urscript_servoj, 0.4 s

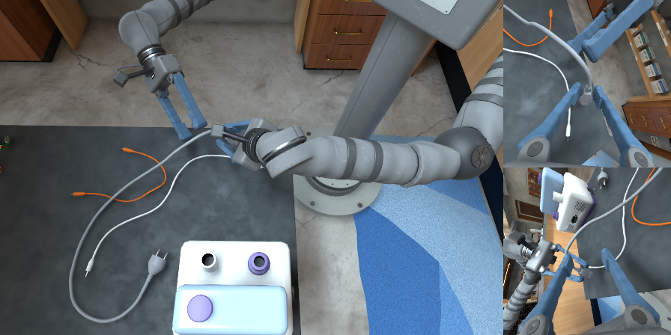R joints 51 36 -40 68 -92 82 -31, 668 -156 111, 19 88 -43, 36 -47 -81, 60. L joints 62 13 -58 68 -113 84 -46, 612 -94 84, -5 -72 -69, -88 -29 37, 24. Camera 846 227 719, -31 -31 -90, -72 69 1
servoj([0.8908, 0.6272, -0.6999, 1.1845, -1.6108, 1.4366, -0.5340]) # right
rq_move(132) # right
servoj([1.0894, 0.2232, -1.0120, 1.1858, -1.9786, 1.4650, -0.8068]) # left
rq_move(205) # left

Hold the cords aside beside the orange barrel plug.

servoj([1.1593, 0.5222, -0.9966, 1.1768, -2.1345, 1.2896, -0.0709]) # right
servoj([1.1632, 0.2950, -1.2023, 1.4137, -2.3022, 1.2957, -0.8381]) # left
rq_move(255) # left
